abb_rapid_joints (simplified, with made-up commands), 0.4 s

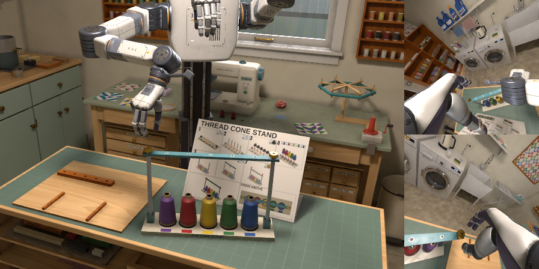R joints 79 40 -85 90 45 -91 96, 645 -261 347, 1 0 -100, 70 -71 0, 39, tips 16 20 125, 24 74 126, 6 74 125, -10 40 62, -21 39 55. L joints 111 2 -77 78 72 -98 73, 558 -96 635, 0 0 -100, -100 0 0, 96, tips 15 12 123, 21 -106 124, 4 -106 125, -13 -107 122, -28 -104 102. Torso joints 926. Base. Camera 1805 -304 840, -90 16 -40, 17 99 2
T_ROB_R: MoveAbsJ [79.4,40.2,-85.5,90.2,44.9,-91.0,95.8], v10, fine, tool0;
T_ROB_R: g_MoveTo 39.4;
T_ROB_R: Set_thumb [15.8,19.7,124.7];
T_ROB_R: Set_index [23.8,74.3,125.7];
T_ROB_R: Set_middle [6.3,73.9,125.4];
T_ROB_R: Set_ring [-9.6,40.4,61.6];
T_ROB_R: Set_little [-21.4,39.4,55.5];
T_ROB_L: MoveAbsJ [110.9,1.9,-77.2,77.8,71.5,-98.0,72.8], v10, fine, tool0;
T_ROB_L: g_MoveTo 96.0;
T_ROB_L: Set_thumb [15.1,12.0,123.1];
T_ROB_L: Set_index [21.1,-105.7,124.2];
T_ROB_L: Set_middle [4.0,-106.2,125.3];
T_ROB_L: Set_ring [-12.5,-106.9,121.6];
T_ROB_L: Set_little [-28.1,-104.4,102.2];
Set_torso [926.0];
Set_base [0.0,0.0,0.0];

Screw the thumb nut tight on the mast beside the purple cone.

T_ROB_R: MoveAbsJ [80.5,40.7,-84.4,93.9,46.1,-94.8,96.7], v80, fine, tool0;
T_ROB_R: g_MoveTo 39.6;
T_ROB_R: Set_thumb [15.5,19.8,124.9];
T_ROB_R: Set_index [23.8,74.4,125.7];
T_ROB_R: Set_middle [6.4,74.0,125.5];
T_ROB_R: Set_ring [-9.6,40.3,64.7];
T_ROB_R: Set_little [-20.9,38.4,58.4];
T_ROB_L: MoveAbsJ [110.9,1.9,-77.3,77.7,71.5,-98.0,72.8], v10, fine, tool0;
Set_base [0.0,-0.1,0.0];
